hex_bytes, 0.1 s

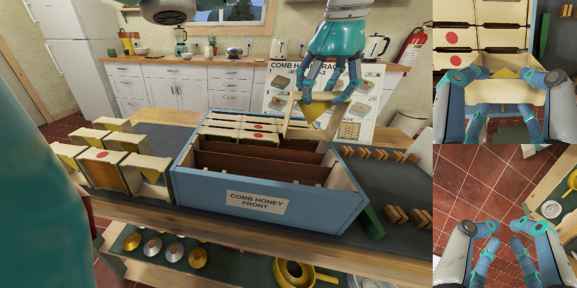R 468 147 -225, 3 100 0, 40 -1 92, 22, tips 0 -18 123, 18 0 123, 0 18 123, -18 0 123. L 218 106 345, 9 99 10, 83 -13 55, 54, tips 0 33 123, 35 0 123, 0 -34 123, -35 0 123. Base. Head 46 34. Camera 359, 0 56 83, 100 0 0

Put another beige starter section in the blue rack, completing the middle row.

800800800800800800D338008008008008008008008008008008008008007FA826800800800B0B800800800800800800800800800800800800800800800800800
